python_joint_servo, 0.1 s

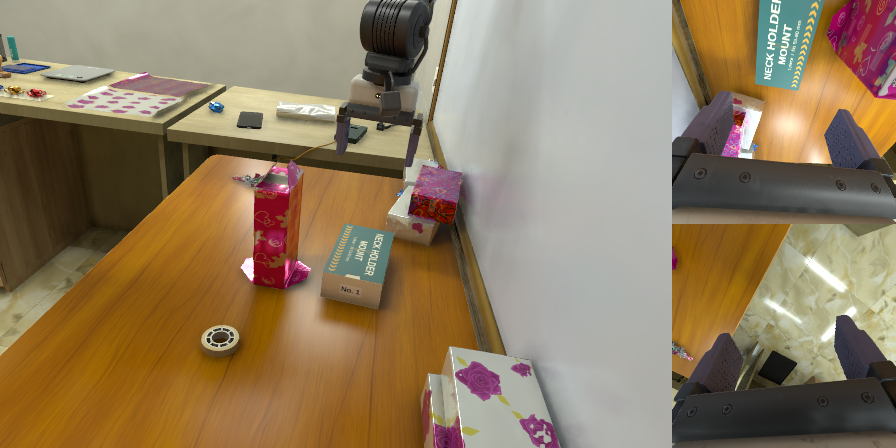R joints 66 20 -77 112 66 -90 -136, 435 15 1026, 9 20 -98, 68 -73 -9, 94. L joints 54 102 -93 122 74 -54 17, 248 526 935, 0 0 -100, -13 -99 0, 94. Torso joints 420. Camera 912 503 1156, -88 -3 -47, -9 99 10
right.servo_j([1.154, 0.358, -1.342, 1.954, 1.155, -1.576, -2.378])
right.gripper.move(0.094)
left.servo_j([0.949, 1.783, -1.625, 2.129, 1.294, -0.944, 0.302])
left.gripper.move(0.094)
torso.move(0.420)

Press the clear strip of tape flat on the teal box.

finish()
